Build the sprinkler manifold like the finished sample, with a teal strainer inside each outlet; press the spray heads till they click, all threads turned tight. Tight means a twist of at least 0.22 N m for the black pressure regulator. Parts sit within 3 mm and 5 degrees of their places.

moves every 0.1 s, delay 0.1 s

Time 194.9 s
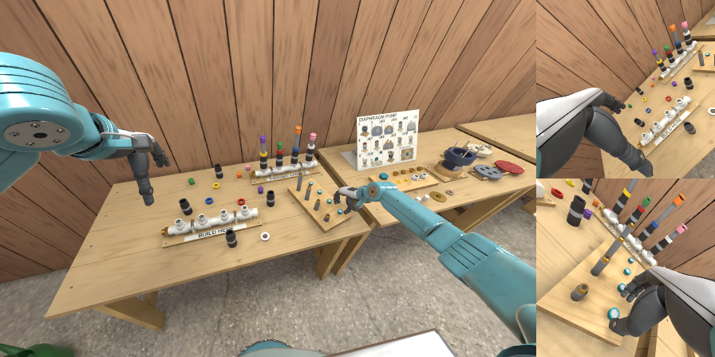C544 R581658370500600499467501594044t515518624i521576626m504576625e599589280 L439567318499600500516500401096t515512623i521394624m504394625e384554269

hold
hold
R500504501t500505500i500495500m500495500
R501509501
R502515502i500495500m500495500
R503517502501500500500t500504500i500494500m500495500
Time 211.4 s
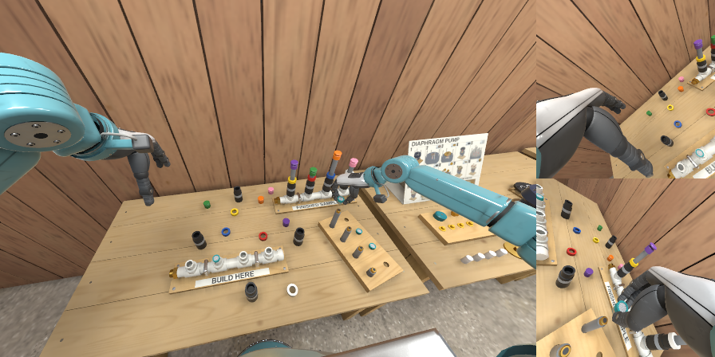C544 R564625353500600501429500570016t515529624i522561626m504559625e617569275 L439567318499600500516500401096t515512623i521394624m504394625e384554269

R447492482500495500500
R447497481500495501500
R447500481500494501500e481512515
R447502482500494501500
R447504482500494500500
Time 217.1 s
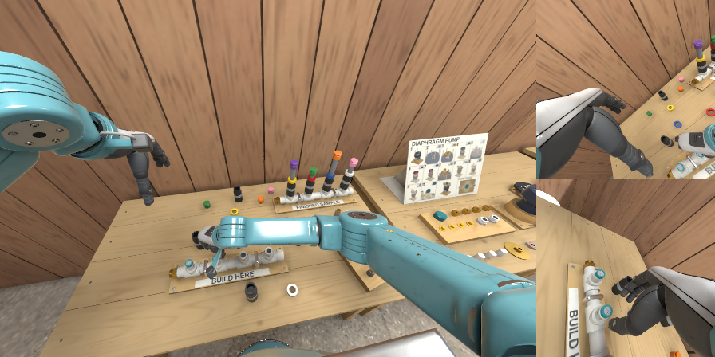C544 R459643315500600500421500562044t515517625i522576625m504576625e552589296 L439567318499600500516500401096t515512623i521394624m504394625e384554269

R555498513500521499500
R554497513500522499500e539501493
R554497513500523499500e537499493
R554497513500524499500e535499491
R555498513500524500500e533499489
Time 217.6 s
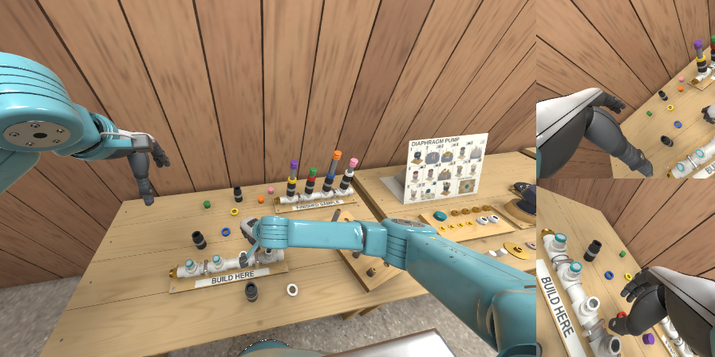C544 R489641322500600500451500587044t515517625i522577625m504576625e574591292 L439567318499600500516500401096t515512623i521394624m504394625e384554269

R554497514500525500500e531497488
R554497514500525499500e528496488
R554497513500525499500e527495489
R555498513500525499500e526494489
R555497513500525499500e524492489
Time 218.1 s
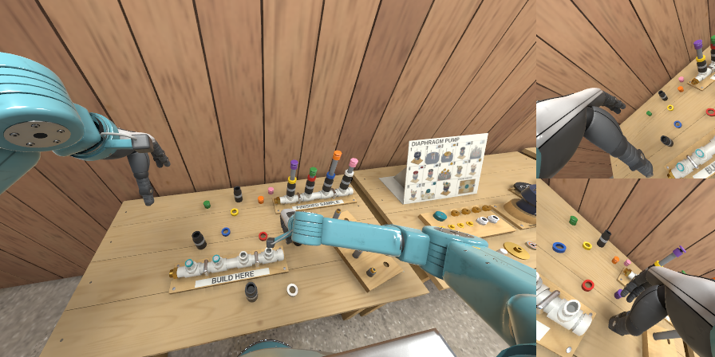C544 R518640329500600500496500600044t515517625i522577625m504576625e591590286 L439567318499600500516500401096t515512623i521394624m504394625e384554269

R554497513500525500500e522491490
R554497513500525500500e521490490
R554497513500524499500e520489491
R554497514500523499500
R555499513500522499500
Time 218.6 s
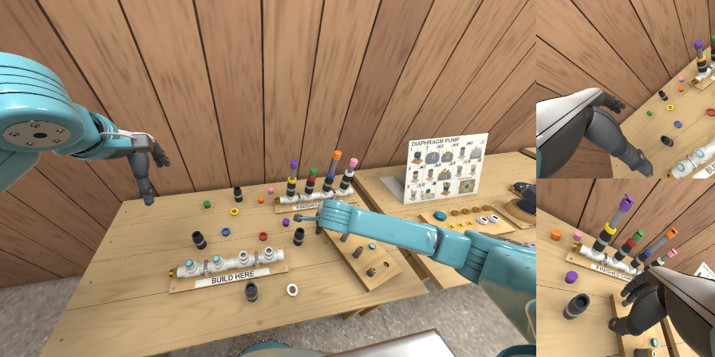C544 R548638335500600500541500591044t515517625i522577625m504576625e603585280 L439567318499600500516500401096t515512623i521394624m504394625e384554269

R555500513500522500500
R554503513500521500500
R553508513500519500500
R551517513500517499500e508494495
R546525511500516499500
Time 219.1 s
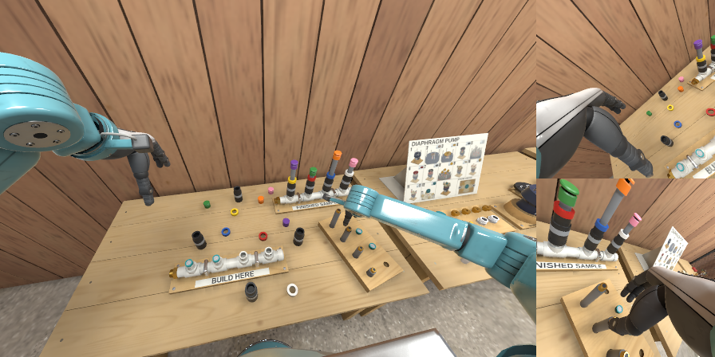C544 R577639342500600500573500569044t515517625i522577625m504576625e612580275 L439567318499600500516500401096t515512623i521394624m504394625e384554269

R535533509500514499500
R522539505500511500500
R511532502501507500500
R504521500501504500500
R501510500
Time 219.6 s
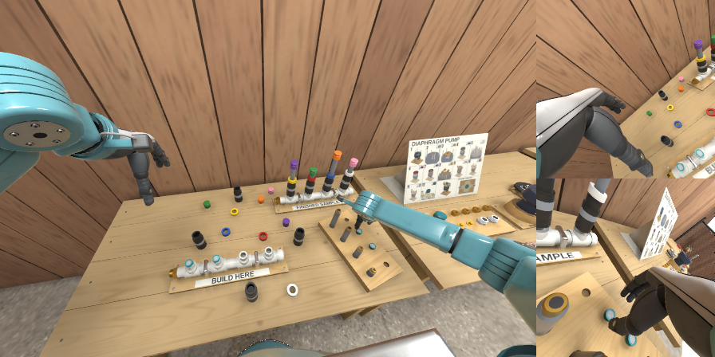C544 R593656346500600499586501550044t515517625i522577625m504576625e609584274 L439567318499600500516500401096t515512623i521394624m504394625e384554269

hold
R499500500
hold
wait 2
R500504500t500506500i499495500m500495500
R500509499
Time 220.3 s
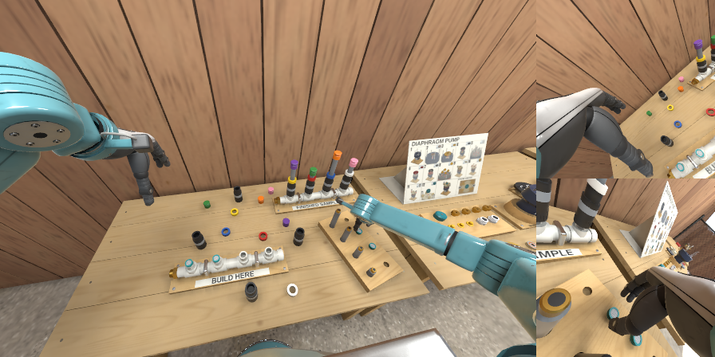C544 R594658346500600500587500549044t515517625i522577625m504576625e608585274 L439567318499600500516500401096t515512623i521394624m504394625e384554269

R500514498t500506500i500495500m500495500
R501517497t500505500i500495500m500495500
R500514498t500505500i500495500m500495500
R500509499t499505500i500495500m500495500
R500504500t499505500i500494500m500495500
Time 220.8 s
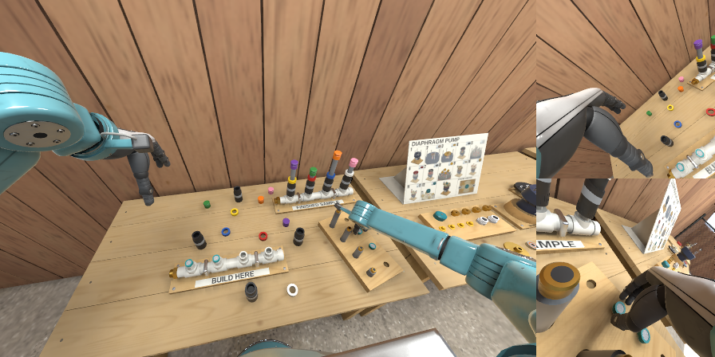C544 R594665345500600500587500549028t516526625i521568626m504568625e605588274 L439567318499600500516500401096t515512623i521394624m504394625e384554269

R500502500t500505500i500495500m500495500
Rt500505500i500494500m500495500
Rt500501499i500500499m500495500
Rt500505499i500497499m500500499
Rt501510497i500495498m500499499
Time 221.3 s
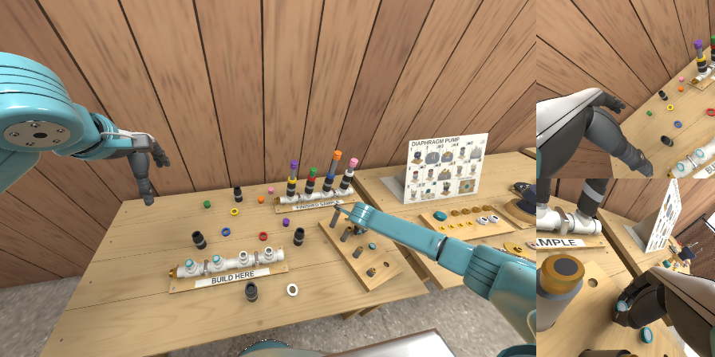C544 R594666345500600500587500549019t515529625i521564626m504562626e605588274 L439567318499600500516500401096t515512623i521394624m504394625e384554269

Rt501512497i500493499
Ri499493498m500497499
hold
hold
R500492500
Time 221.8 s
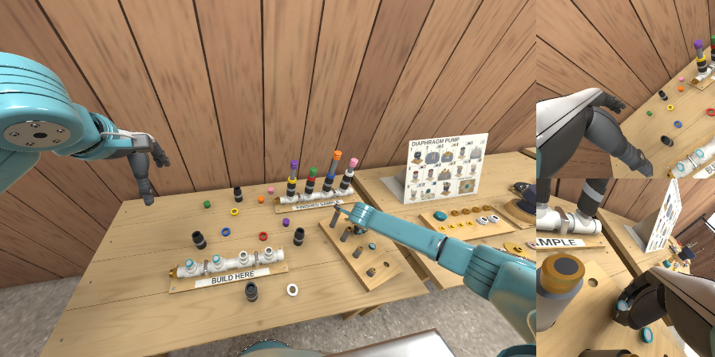C544 R594666345500600500587500549017t515531624i521563626m504563625e605588274 L439567318499600500516500401096t515512623i521394624m504394625e384554269

R500483500e508490502
R499471500500498499500
R496462499500496500500
R489455497500495500500
R482451496500493500500t500511497i500492498
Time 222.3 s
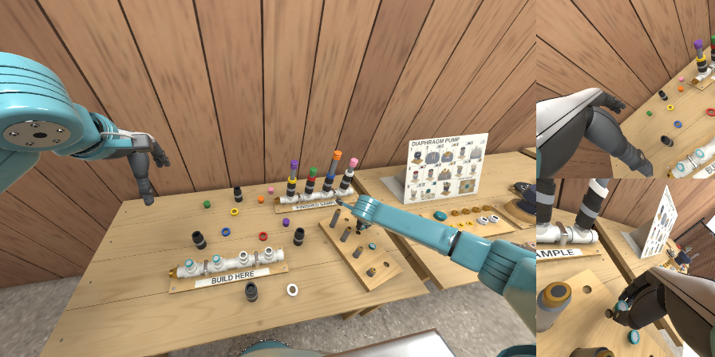C544 R593655344500600500586500552017t515531625i521563625m504563625e610583273 L439567318499600500516500401096t515512623i521394624m504394625e384554269

R472454494499492500500
R464461491499491500500
R455470489499490500500t501511497e493499511
R451479488500489500500e487504514
R448487487500489500500
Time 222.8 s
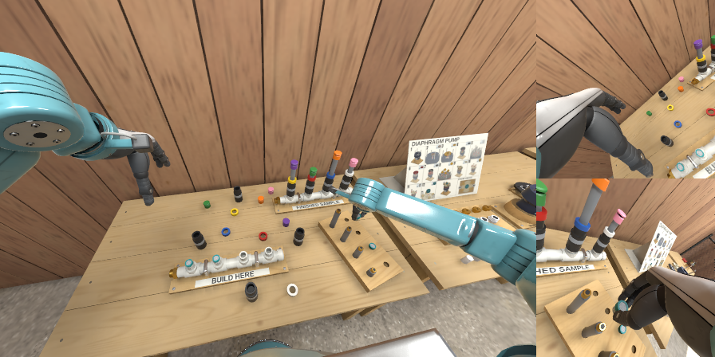C544 R576633341500600500577500564017t515531624i521563626m504563625e612578276 L439567318499600500516500401096t515512623i521394624m504394625e384554269

R446493486499489500500
R445497486499488500500
R445501486500488500500
R446505486500488500500e468514513
R446507487500487501500e467512513
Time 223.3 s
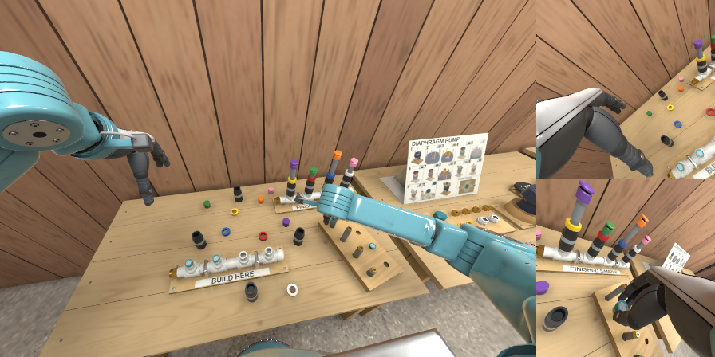C544 R548629334501600500561499579017t515531624i521563626m504563625e599586283 L439567318499600500516500401096t515512623i521394624m504394625e384554269

R446509487499488501500e465513511
R446510486499488500500e463514509
R446510486500488500500e461512507
R446510486500489500500e461510505
R446509486500489501500e459508504
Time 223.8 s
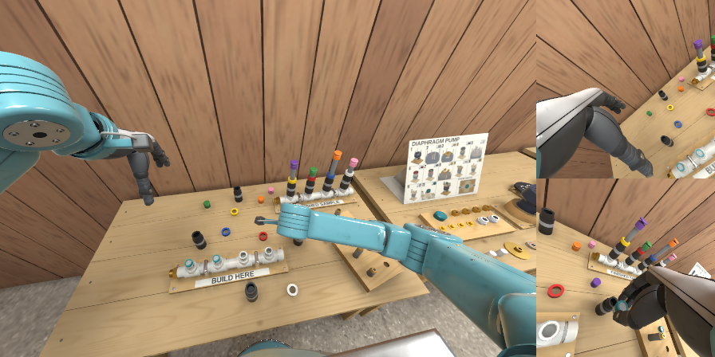C544 R519634327501600500542500591017t515531624i521563626m504563625e579593289 L439567318499600500516500401096t515512623i521394624m504394625e384554269

R446509487500490501500e459507502
R447510487500491501500e457506500
R448510486500492500500e457504498
R451512487500493500500e459503495
R457514489500494501500e464502493
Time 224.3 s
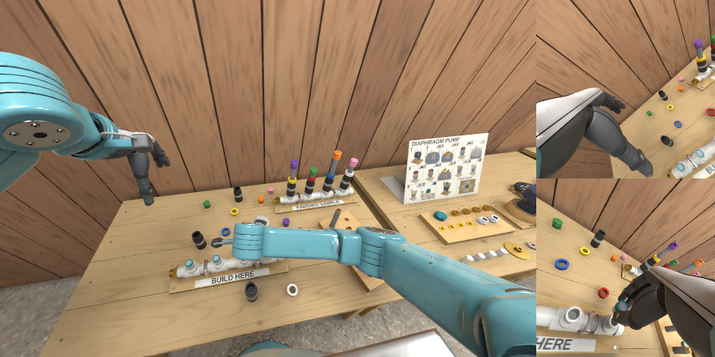C544 R490639320501600500525500597017t515531624i521563626m504563625e556596290 L439567318499600500516500401096t515512623i521394624m504394625e384554269

R472515493500496501500
R488514496
R498509499m500496498
hold
hold
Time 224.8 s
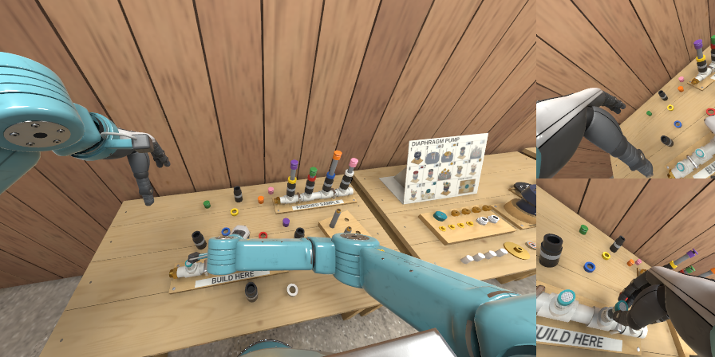C544 R477646316501600500520500598017t515531624i521563626m504563625e545597288 L439567318499600500516500401096t515512623i521394624m504394625e384554269

R500500500500499500500
hold
hold
hold
R500504499
R501508498501500501500
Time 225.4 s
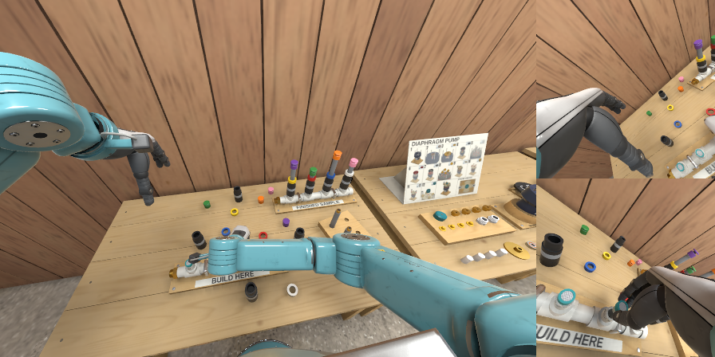C544 R477646317501600500519500598016t515531624i521563626m504562625e545597288 L439567318499600500516500401096t515512623i521394624m504394625e384554269

R500510498
R500509499
R500509500
R500509500
R500508500
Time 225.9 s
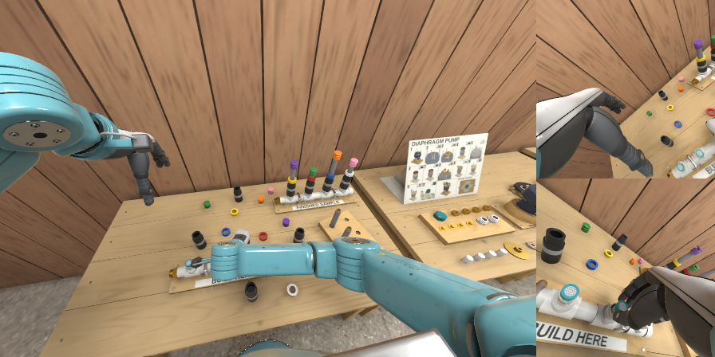C544 R477650316500600501519500598016t515531625i521563626m504562625e546599286 L439567318499600500516500401096t515512623i521394624m504394625e384554269

R500506500
hold
hold
hold
R500502500499501500500t500506499i500496499m500499500
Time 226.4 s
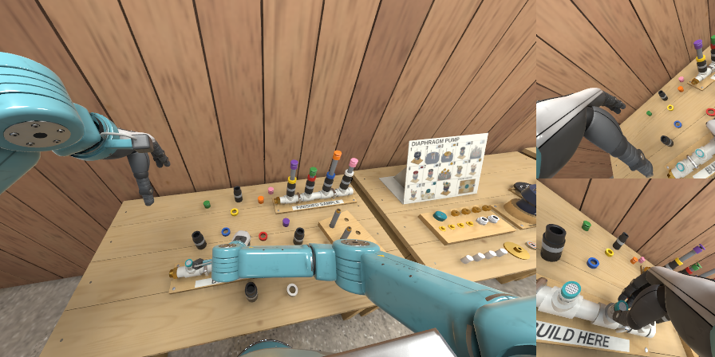C544 R477653316500600501519499598016t515531625i521563626m504562624e546599285 L439567318499600500516500401096t515512623i521394624m504394625e384554269

R500502500499502500500t499500500i500500501m500500501
R500502499500503500500t500499500i500501500m500501500
R500501499500503500500t500499499i500502499m500502500
R500494500t500498499i500502499m500502499
R501487500t500498500i500503500m500503500
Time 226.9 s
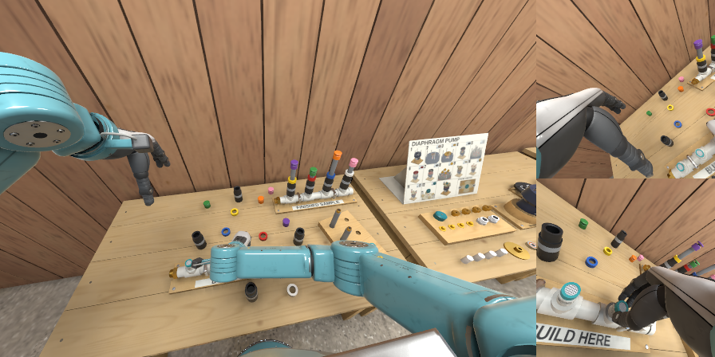C544 R477653316500600500523500597020t515529624i522565625m503563624e545600285 L439567318499600500516500401096t515512623i521394624m504394625e384554269

R507477501500501500500t500492500i500508500m500509501e506494508
R515472502500503500500t500489500i500511500m500512501e512493511
R530475504500505500500
R543484505500507500500
R551492506500508500500m501501500
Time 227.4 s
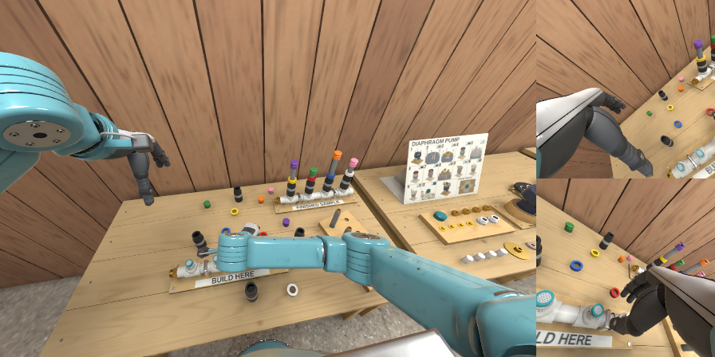C544 R487641317499600501528499596043t515518624i522576625m503576625e551598288 L439567318499600500516500401096t515512623i521394624m504394625e384554269

R554498506499509499500e544499499
R554501506499510499500e544497497
R554502506500510500500e543496493
R554502506500511500500e543495491
R554502506500511499500e541493490
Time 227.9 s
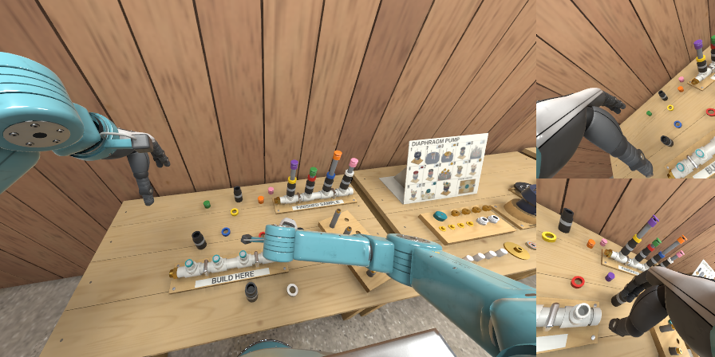C544 R515640320499600500544500590044t515517624i522577625m504576625e574597286 L439567318499600500516500401096t515512623i521394624m504394625e384554269

R554502506500512499500e539491488
R554502507500512500500e539489487
R554502506500512500500e537487486
R554502506500512500500e535485485
R554502507500512499500e533483485
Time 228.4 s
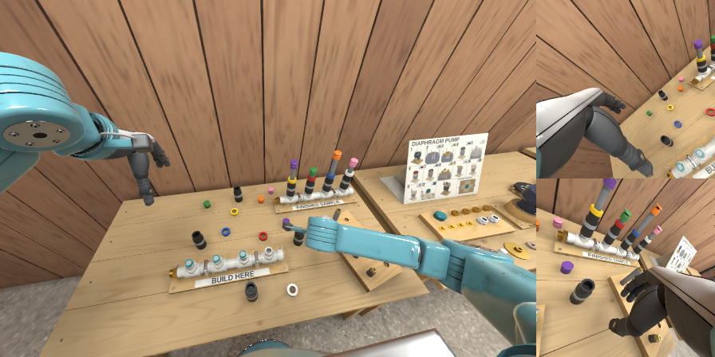C544 R544641323499600501563500578044t515517624i522577625m504576625e596592279 L439567318499600500516500401096t515512623i521394624m504394625e384554269

R554502506500512499500e532481485
R554501506500511500500
R554502506500511500500
R554504506500511500500
R553506506500510500500
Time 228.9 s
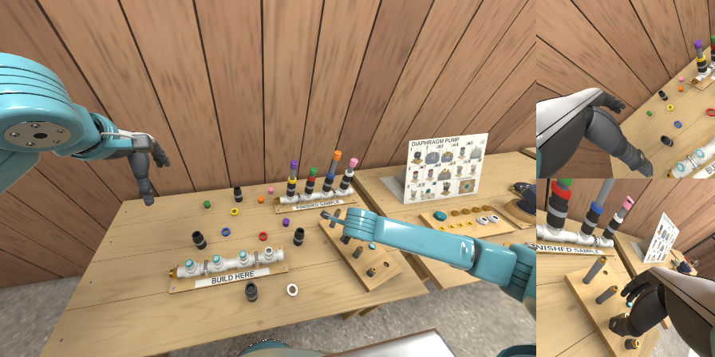C544 R573642326500600501578500563044t515517624i522577625m504576625e613581271 L439567318499600500516500401096t515512623i521394624m504394625e384554269

R552511506500509500500
R548517506500508500500
R538525505500507499500e505495495
R527531503500505499500
R514527502500503500500
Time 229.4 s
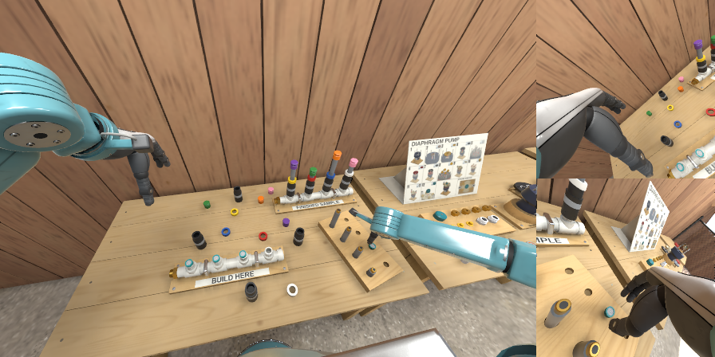C544 R598652328500600500586500550044t515517624i522577625m504576625e620574265 L439567318499600500516500401096t515512623i521394624m504394625e384554269

R505519500
R500509500
R500503500
hold
hold
hold
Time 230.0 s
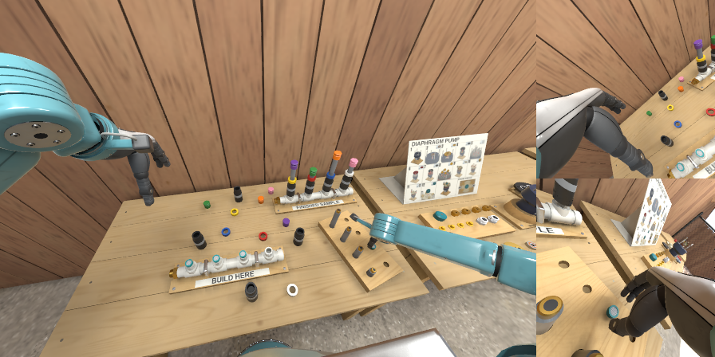C544 R600659329500600500587500549044t515517624i522577625m504576625e619577265 L439567318499600500516500401096t515512623i521394624m504394625e384554269

R500503500t500505500i500495500m500496500
R500508500
R500514500500501499500t500505500i500495500m500496500
R500516501t500504500i500495500m500496500
R500514501t500504500i500495500m500496500
R500509500t500504500i500495500m500496500
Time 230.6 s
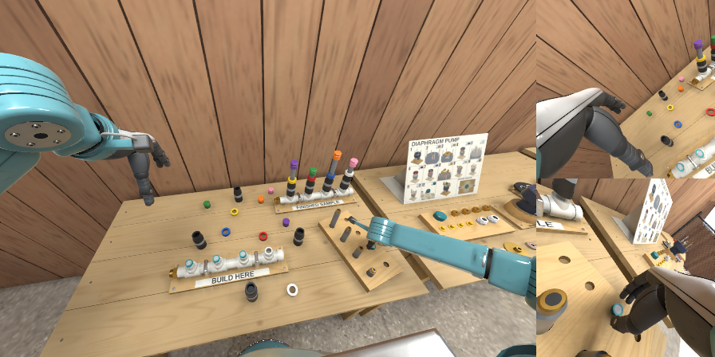C544 R601664329500600500588500548033t515522624i522571625m504571625e617580265 L439567318499600500516500401096t515512623i521394624m504394625e384554269

Rt500504500i500495500m500496500
Rt500504500i500495500m500496500
R500501500t500504500i500495500m500496500
Rt500504500i500495500m500496500
Rt500499500i500499500m500496500
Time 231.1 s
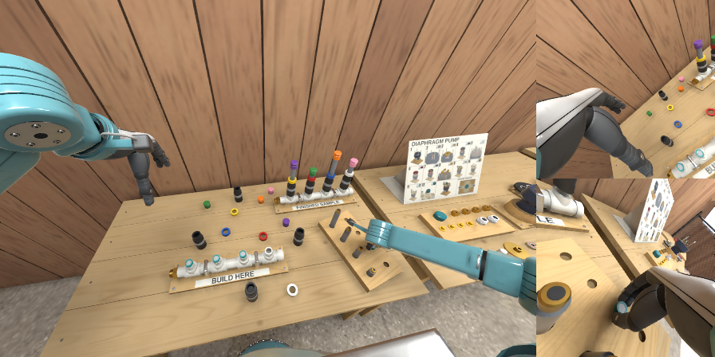C544 R601666329500600500588499548021t515528624i522563626m504565625e616582265 L439567318499600500516500401096t515512623i521394624m504394625e384554269

Rt500499500m500496501
Rt500503499i499497499m500501500
Rt501509498i499494498m500500499
Rt501510498
Rm500498499
